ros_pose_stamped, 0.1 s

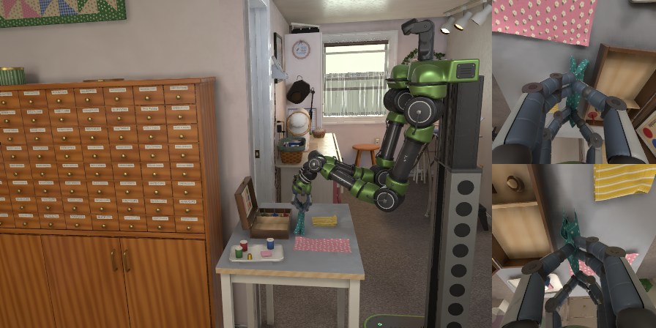R 548 -81 934, 0 8 -100, -100 -2 0, 0, tips 0 -8 145, 12 7 146, -12 6 147. L 547 -6 934, 0 -8 -100, 100 1 0, 0, tips 0 6 143, 12 -6 145, -12 -7 145. Base. Camera 489 1822 1595, 17 -96 -23, -99 -16 -4
right_pose: {position: {x: 0.5480, y: -0.0811, z: 0.9336}, orientation: {x: -0.713, y: 0.700, z: 0.031, w: 0.029}}
right_gripper: {position: 0.0000}
right_thumb: {thumb_x: 0.0000, thumb_y: -0.0081, thumb_z: 0.1450}
right_index: {index_x: 0.0115, index_y: 0.0075, index_z: 0.1461}
right_middle: {middle_x: -0.0115, middle_y: 0.0061, middle_z: 0.1470}
left_pose: {position: {x: 0.5470, y: -0.0055, z: 0.9342}, orientation: {x: 0.703, y: 0.710, z: -0.029, w: 0.030}}
left_gripper: {position: 0.0000}
left_thumb: {thumb_x: 0.0000, thumb_y: 0.0055, thumb_z: 0.1426}
left_index: {index_x: 0.0115, index_y: -0.0063, index_z: 0.1450}
left_middle: {middle_x: -0.0115, middle_y: -0.0069, middle_z: 0.1454}
base: {forward: 0.0000, left: 0.0000, turn_left: 0.000}

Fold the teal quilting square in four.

right_pose: {position: {x: 0.5018, y: -0.0824, z: 0.9113}, orientation: {x: -0.714, y: 0.696, z: -0.016, w: 0.076}}
right_thumb: {thumb_x: 0.0000, thumb_y: 0.0070, thumb_z: 0.1379}
right_index: {index_x: 0.0115, index_y: -0.0028, index_z: 0.1417}
right_middle: {middle_x: -0.0115, middle_y: -0.0074, middle_z: 0.1406}
left_pose: {position: {x: 0.5016, y: -0.0060, z: 0.9118}, orientation: {x: 0.703, y: 0.707, z: 0.020, w: 0.076}}
left_thumb: {thumb_x: 0.0000, thumb_y: -0.0034, thumb_z: 0.1384}
left_index: {index_x: 0.0115, index_y: 0.0014, index_z: 0.1417}
left_middle: {middle_x: -0.0115, middle_y: 0.0006, middle_z: 0.1420}
base: {forward: 0.0000, left: 0.0001, turn_left: 0.000}
